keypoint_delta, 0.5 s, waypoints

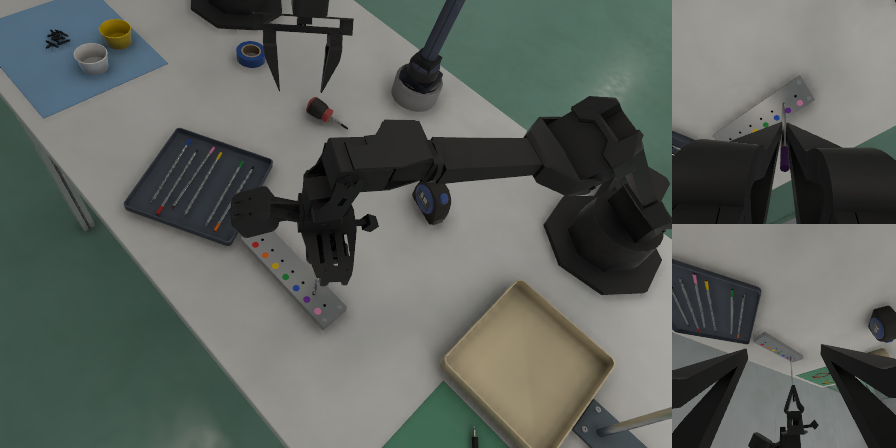R 18 543 603, 5 82 -58, 100 1 10, 66. L 59 585 311, 0 100 -1, 11 -1 -99, 4. Camera 713, 11 84 53, 99 -14 0

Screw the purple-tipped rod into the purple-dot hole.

R500500500500500500500500500 L501500501482500513518500489
